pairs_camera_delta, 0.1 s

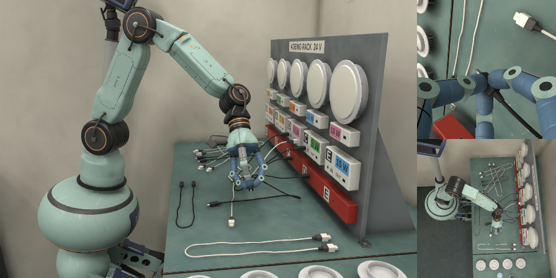R 108 115 827, 13 91 -39, 27 35 90, 6, tips 0 -8 142, 11 4 144, -12 4 144. Base. Camera 1252, -4 -96 -29

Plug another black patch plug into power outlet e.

position x=+14 y=+4 z=-5 rotation rx=-1.5 ry=-13.6 rz=-3.2 grip=-6 thumb thumb_x=+0 thumb_y=+3 thumb_z=-1 index index_x=-21 index_y=-4 index_z=-12 middle middle_x=+20 middle_y=-4 middle_z=-12 | base forward=+0 left=+0 turn_left=+0.0
